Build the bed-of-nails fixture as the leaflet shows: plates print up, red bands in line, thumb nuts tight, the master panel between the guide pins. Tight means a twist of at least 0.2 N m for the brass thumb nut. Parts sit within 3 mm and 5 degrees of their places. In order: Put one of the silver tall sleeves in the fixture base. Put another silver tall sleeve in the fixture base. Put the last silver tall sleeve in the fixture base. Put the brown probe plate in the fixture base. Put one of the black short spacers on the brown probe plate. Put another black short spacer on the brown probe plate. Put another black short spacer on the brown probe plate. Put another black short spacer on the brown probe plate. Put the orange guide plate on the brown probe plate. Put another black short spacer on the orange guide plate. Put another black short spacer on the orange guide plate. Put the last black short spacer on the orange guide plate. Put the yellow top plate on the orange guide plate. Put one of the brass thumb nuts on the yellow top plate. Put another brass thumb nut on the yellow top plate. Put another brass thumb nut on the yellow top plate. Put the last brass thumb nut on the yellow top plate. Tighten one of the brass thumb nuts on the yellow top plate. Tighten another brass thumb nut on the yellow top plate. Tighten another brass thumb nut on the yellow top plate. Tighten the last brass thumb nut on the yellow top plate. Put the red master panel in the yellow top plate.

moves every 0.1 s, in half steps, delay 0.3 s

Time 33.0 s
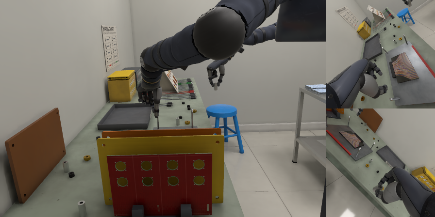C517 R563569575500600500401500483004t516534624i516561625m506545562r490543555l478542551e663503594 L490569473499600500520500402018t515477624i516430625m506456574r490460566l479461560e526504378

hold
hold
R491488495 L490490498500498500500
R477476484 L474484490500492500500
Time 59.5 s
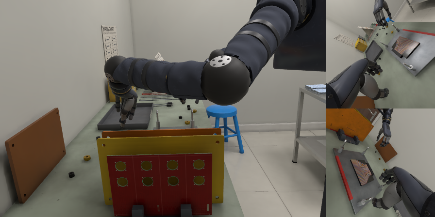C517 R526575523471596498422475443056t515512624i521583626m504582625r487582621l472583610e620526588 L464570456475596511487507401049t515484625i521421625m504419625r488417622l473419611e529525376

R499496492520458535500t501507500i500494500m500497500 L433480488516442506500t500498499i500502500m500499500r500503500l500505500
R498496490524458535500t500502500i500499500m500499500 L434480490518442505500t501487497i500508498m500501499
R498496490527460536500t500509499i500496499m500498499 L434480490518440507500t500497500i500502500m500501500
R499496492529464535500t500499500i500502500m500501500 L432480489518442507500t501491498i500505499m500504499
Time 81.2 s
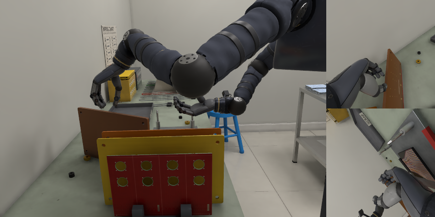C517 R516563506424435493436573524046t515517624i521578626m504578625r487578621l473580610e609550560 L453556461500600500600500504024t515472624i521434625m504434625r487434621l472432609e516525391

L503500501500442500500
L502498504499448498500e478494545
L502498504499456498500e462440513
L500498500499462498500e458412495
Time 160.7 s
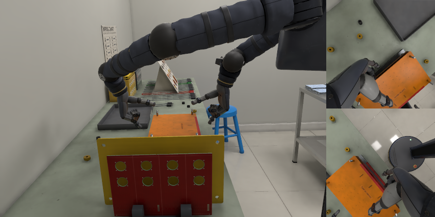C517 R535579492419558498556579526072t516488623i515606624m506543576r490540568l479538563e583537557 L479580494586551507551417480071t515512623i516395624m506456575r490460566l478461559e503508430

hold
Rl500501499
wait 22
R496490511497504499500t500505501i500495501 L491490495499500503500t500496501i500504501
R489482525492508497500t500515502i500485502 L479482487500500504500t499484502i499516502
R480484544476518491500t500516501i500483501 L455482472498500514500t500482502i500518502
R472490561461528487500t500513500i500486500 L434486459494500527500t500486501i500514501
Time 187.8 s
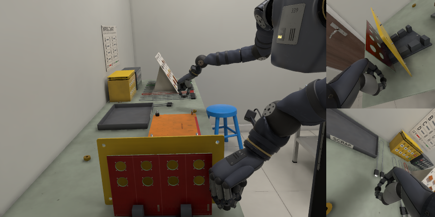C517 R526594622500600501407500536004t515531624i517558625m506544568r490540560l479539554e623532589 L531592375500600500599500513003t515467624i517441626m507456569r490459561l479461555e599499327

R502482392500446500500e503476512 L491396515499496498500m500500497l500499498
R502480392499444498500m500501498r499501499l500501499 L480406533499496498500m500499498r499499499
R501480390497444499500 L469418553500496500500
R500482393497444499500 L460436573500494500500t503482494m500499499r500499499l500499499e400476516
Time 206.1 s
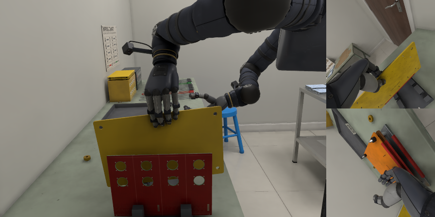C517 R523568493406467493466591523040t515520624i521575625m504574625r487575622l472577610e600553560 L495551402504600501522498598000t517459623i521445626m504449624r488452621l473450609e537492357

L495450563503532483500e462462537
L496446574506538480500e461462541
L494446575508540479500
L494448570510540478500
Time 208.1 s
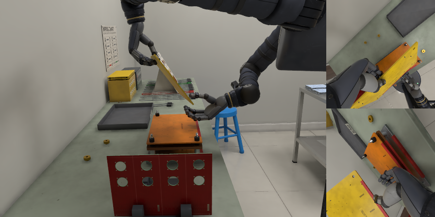C517 R523568493406467493466591523040t515520624i521575625m504574625r487575622l472577610e600553560 L492526484572569497569428492000t517460624i521446626m503448624r488452620l473450609e506475406

L502500510
Lt501461476i497529484r501503499
L499498498499500498500
hold
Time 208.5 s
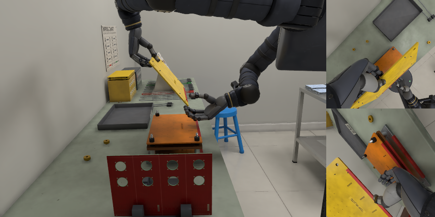C517 R523568493406467493466591523040t515520624i521575625m504574625r487575622l472577610e600553560 L492528495576564497563425480000t517460624i521446626m503448624r488452621l473450609e503479416

hold
hold
L504496498
L504496500
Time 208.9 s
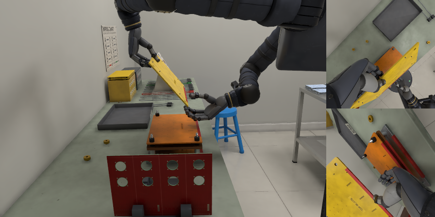C517 R523568493406467493466591523040t515520624i521575625m504574625r487575622l472577610e600553560 L492528494577564497563425480000t516460624i521446626m503448624r488452621l473450609e503479416

hold
hold
hold
Lt500461476
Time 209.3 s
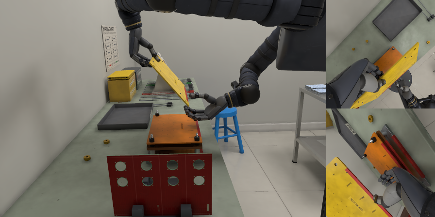C517 R523568493406467493466591523040t515520624i521575625m504574625r487575622l472577610e600553560 L492528494577564497563425480000t516460624i521446626m503448624r488452621l473450609e503479416

R500496500
R496482506500498496500
R492464512502496490500t500504500i500496500m500497500r500496500l500498500
R486460508t500505500i500495500m500495500r500495500l500496500
R480464504t500505500i500495500m500495500r500495500 L502498499
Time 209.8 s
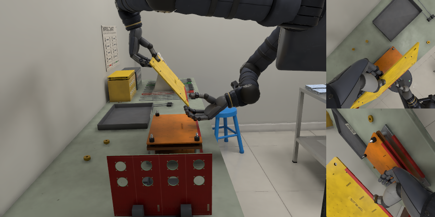C517 R523568493406467493466591523040t515520624i521575625m504574625r487575622l472577610e600553560 L492528494577564497563425480000t516460624i521446626m503448624r488452621l473450609e503479416

R484474498t500504500i500495500m500495500r500495500l500496500
R490486498t500504500i500495500m500495500r500495500l500495500
R496494500t500504500i500494500m500495500r500495500
Rt500504500i500494500m500495500r500495500l500495500
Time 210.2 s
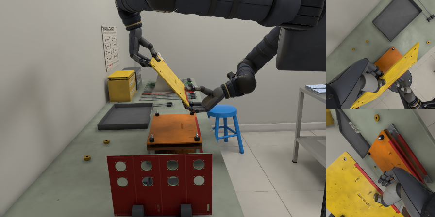C517 R519561495405471491470592523031t515524624i521570625m504570625r488570622l472574610e597549563 L492528495577564497563425480000t516460624i521446626m503448624r488451621l473450609e503479416

Rt500504500i500494500m500495500r500495500l500494500
Rt500504500i500494500m500495500r500495500l500494500
Rt500504500i500494500m500495500r500494500l500494500
Rt500504500i500494500m500495500r500494500l501494500 Lt499461476i497529483m501507496
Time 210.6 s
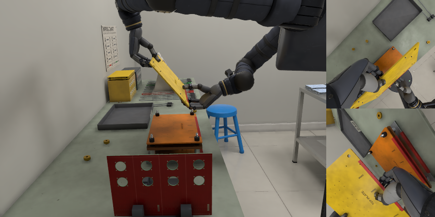C517 R518559495405471491470592523020t515528624i521563626m504564625r488564622l472568610e596548563 L492528494577564497563425480000t516460624i521446626m503448624r488451621l473450609e503479416

Rt500504500i500494500m500495500r500494500l501494500
Rt499500500i500498500m500495500r500494500l500494500
Ri500499499m500495500l500494500
Rt501517495i499489496m500497498r500495500l500493500
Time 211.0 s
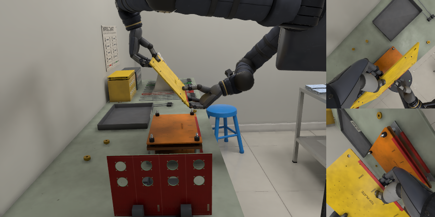C517 R518559495405471491470592523009t515533625i521556626m504558625r487557622l472561610e596548563 L492528494577564497563425480000t516460624i521446626m503448624r488451621l473450609e503479416

Rt504533486i499481492m501494496
Rt506545475i498475488m501491494r501493496
R503502501503500497500t506543475r502491495 L500500500502500504500
R504506500503502492500i495477488m500490494l501497499 L500506500503500507500
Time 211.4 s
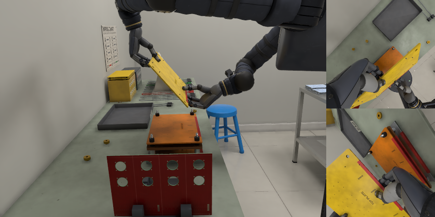C517 R518559495405471491469592523005t515533625i521554626m504552625r487551622l472553610e596548563 L492528494577564497563425480000t515460624i521447626m503448624r488451621l473450609e503479416

R508510499502504486500i497476488m500491495 L500514500504498505500
R512514497502504479500m501491495 L497526497504498500500
R514516496500502476500 L493536499505498496500
R515518495501502473500 L491544500503498492500
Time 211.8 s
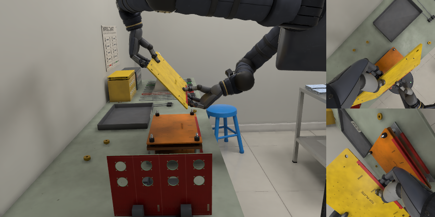C517 R518559495404472491471592524000t516536624i522552625m504551624r487551622l472550610e596548563 L492529494575567498565427479000t515460624i521447626m503448624r488450622l473450609e503480415

R514518498500504471500 L492546501503498492500
R514518498501504469500 L492546501503498492500
R514518498502504471500 L493548499503498492500t501462477i497529483m502508497r501506497l500502499
R512516497502504471500 L493548499503498492500
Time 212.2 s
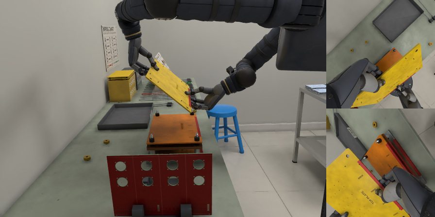C517 R521563494401487493485595526000t516537624i521553625m503551624r488550622l472548609e596549562 L490537494576565500563426478000t515459624i521446626m503448624r488450622l473450609e503484415

R512516497502504471500 L495548498503498492500
R510516498502502471500 L495550498503496492500m500507497l501502499e499522507
R508516499500502471500e485496487 L496550500503496492500
R508514499502504471500e486494482 L496548500504496494500
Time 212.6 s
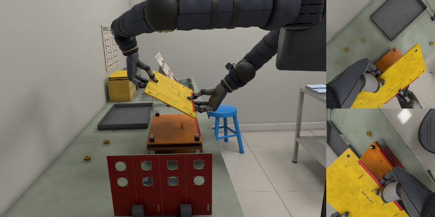C517 R524568494400507496506596527000t516537624i521553625m503551624r488550622l472548609e594549559 L489548494580560502558422477000t515459623i521446626m505447625r488450622l472450609e502491416

R507514497502504471500 L497550499502496495500
R507516497502502471500 L499552498501496493500
R504512498502502471500t504540477i498474487 L497550499501496493500t501463478i497530482l502504499
R504514498502502471500 L498550501502496495500
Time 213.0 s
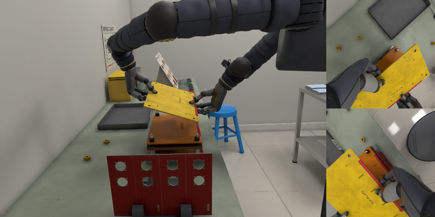C517 R526572494404527497525593528000t516537624i520553626m503550624r488549622l473548609e592549556 L488559494584554505554419476000t515459623i521446626m505447625r488449622l472449609e502497418

R503512497503502472500 L500546500502494499500
R501510497505502476500 L502540499
R501504497503502483500 L502526499501494508500i497530483l504505498
R501502497503502488500 L502516499501494513500
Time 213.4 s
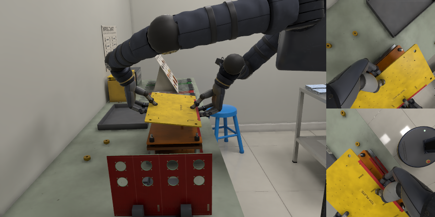C517 R527576493411545498543586529000t516537624i521553626m503550624r488549622l473548609e589549553 L488571494587548507548416475000t515459623i521446626m505447625r488449622l472448610e503505421

R500500500 L502508499
hold
hold
R498502501496500495500 L501506502494498507500m500505497r500505497l504507497
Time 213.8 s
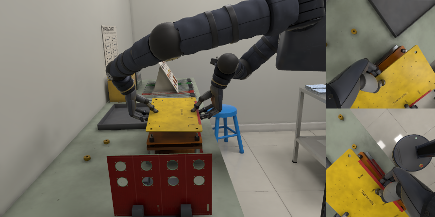C517 R528579493417555500553579530000t516537624i521554626m503551624r488549622l473548609e587549550 L488577494586549511550417475000t515460624i521446625m505448625r488449622l472447611e504508420

R498508501491500495500 L501514502490498507500
R499510503491502495500 L502516504488500508500
R500510504491502495500t503540477i497472486r501492496l499500500 L502516504488500508500
R499510503489502496500 L502516504487500506500
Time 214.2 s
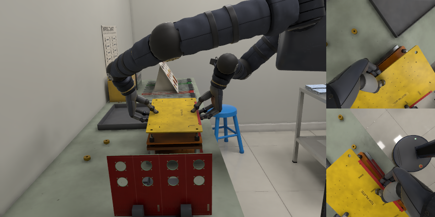C517 R528579493417556499553579529000t516537624i521554626m503551624r488549622l473548609e588549550 L488578494586549511550417477000t515460624i521446625m505448625r488449622l472446610e504508421

R498510501491500495500 L501516502487500506500
R499504503495500494500 L501512502
hold
Rt503540477r503491495l501500500
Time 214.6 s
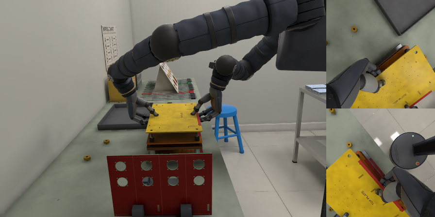C517 R528582493417556496554581522000t516537623i521554626m503551624r487549622l472548609e591550552 L488581494587549506550415483000t515460624i521446625m505448625r487449621l472446610e504509426

R499498498501500497500
hold
R500498500
R499502498r501492495 L502506499t502462478i497529484
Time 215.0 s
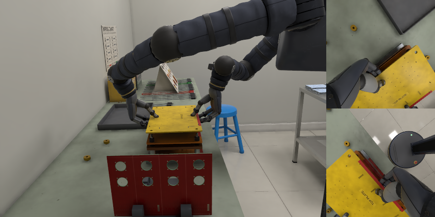C517 R528583493418557494555581520000t516537623i521555626m503551624r487549622l472548609e592551553 L488583495587549505549414485000t515460624i521446625m505448625r487449621l472446610e504510428

R501508497 L504512498
R501510497 L502514499
R499510498 L502512499
R500508500 L500512500
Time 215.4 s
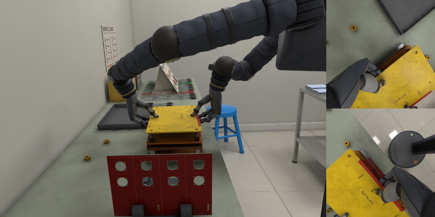C517 R528583493418557494555581520000t516537623i521555626m503551624r489549622l472548609e592551553 L488583495587549505549414485000t515460624i521446625m505448625r487449621l472446610e504510428

R500506500 L501512502
R500504500 L501508502
Rt502539477i497471485r501493496
hold
